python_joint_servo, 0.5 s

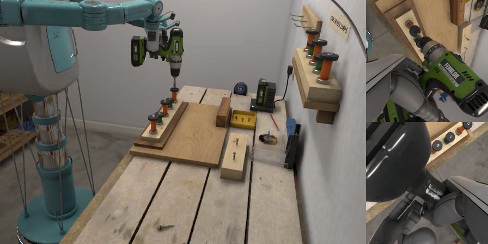R joints 89 -8 -84 52 91 -87 147, 497 123 274, -7 72 -69, -2 -69 -72, 0, tips 21 57 110, 21 45 88, 5 37 79. L joints 65 47 -68 83 134 -51 107, 536 105 322, 15 -96 26, -4 25 97, 75, tips 15 13 123, 15 -112 121, 6 -43 74. Torso joints 446. Base. Camera 754 -1323 648, -7 90 -44, 99 10 3
right.servo_j([1.558, -0.138, -1.463, 0.902, 1.596, -1.522, 2.569])
right.gripper.move(0.000)
right.move_thumb(0.021, 0.057, 0.110)
right.move_index(0.021, 0.045, 0.088)
right.move_middle(0.005, 0.037, 0.079)
left.servo_j([1.127, 0.821, -1.189, 1.452, 2.337, -0.898, 1.866])
left.gripper.move(0.075)
left.move_thumb(0.015, 0.013, 0.123)
left.move_index(0.015, -0.112, 0.121)
left.move_middle(0.006, -0.043, 0.074)
torso.move(0.446)
base.move(0.000, 0.000, 0.000)

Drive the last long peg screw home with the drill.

right.servo_j([1.546, -0.141, -1.463, 0.893, 1.594, -1.528, 2.567])
right.move_thumb(0.029, 0.086, 0.085)
right.move_index(0.020, 0.035, 0.078)
right.move_middle(0.006, 0.035, 0.069)
left.servo_j([1.122, 0.822, -1.188, 1.456, 2.339, -0.894, 1.860])
left.gripper.move(0.059)
left.move_thumb(0.016, 0.012, 0.123)
left.move_index(0.015, -0.084, 0.128)
left.move_middle(0.007, -0.043, 0.074)
